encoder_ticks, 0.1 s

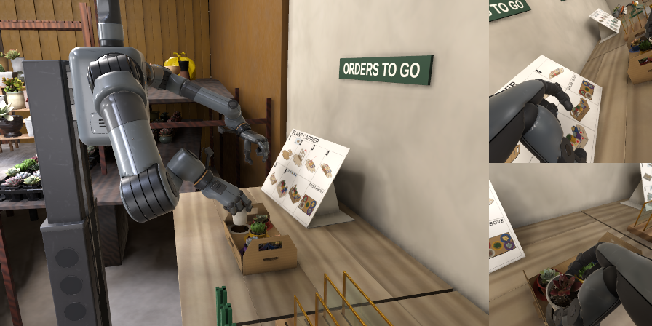R joints 13 49 -81 129 -26 -88 152, 380 -79 112, 40 41 -82, 64 -76 -7, 30, tips 17 14 123, 26 76 125, 6 45 63, -14 43 57. L joints 33 85 -55 109 129 -25 -56, 528 249 165, 13 -27 -95, -57 76 -30, 39, tips 17 -9 116, 27 -84 117, 6 -43 74, -13 -40 67. Torso joints 803. Base. Camera 178 -1102 540, 21 94 -26, 98 -22 -1
2198,2608,1130,3514,1752,1052,3778,30,17,14,123,26,76,125,6,45,63,-14,43,57,2427,3013,1427,3291,3519,1764,1410,39,17,-9,116,27,-84,117,6,-43,74,-13,-40,67,803,0,0,2048

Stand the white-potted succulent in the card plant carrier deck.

2191,2604,1128,3482,1743,1077,3791,15,19,26,122,25,64,123,6,45,63,-13,43,57,2427,3013,1427,3291,3519,1764,1410,38,17,-8,116,27,-84,117,6,-43,75,-13,-41,66,803,0,0,2048
